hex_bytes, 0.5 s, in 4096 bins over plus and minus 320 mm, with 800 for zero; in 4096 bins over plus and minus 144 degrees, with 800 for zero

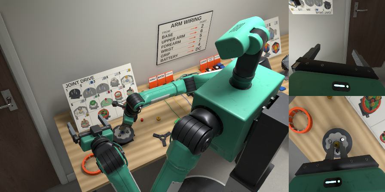R -111 1089 899, -34 94 0, 2 0 100, 18. L -217 732 628, -54 7 84, -84 -19 -52, 110. Base. Camera 1996, 0 69 72, 100 -1 0

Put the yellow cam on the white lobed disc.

7EF7FC82E800800800FFF800800800800800800000800800800
